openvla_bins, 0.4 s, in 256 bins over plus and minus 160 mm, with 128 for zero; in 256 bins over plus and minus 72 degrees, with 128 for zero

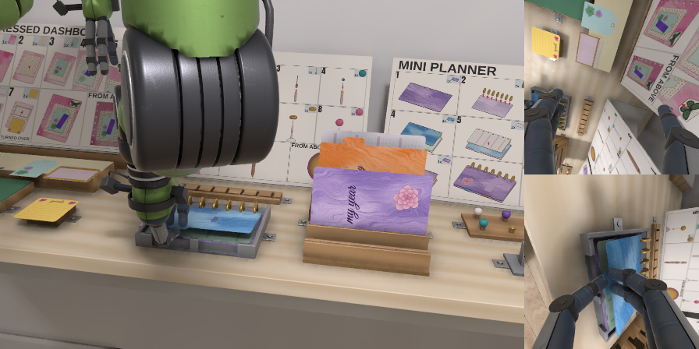R -142 79 880, 10 45 89, 14 -89 43, 0, tips 0 -13 147, 12 4 145, -12 4 145. L -323 -232 1118, 6 94 33, -5 -32 94, 126, tips 0 75 145, 12 -74 147, -12 -74 147. Base. Camera 434, 3 -94 -35

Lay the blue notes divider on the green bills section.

128 127 127 108 126 131 0 128 121 131 128 131 129 128 131 128 128 128 128 128 128 128 255 128 128 128 128 128 128 128 128 128 128 128 128
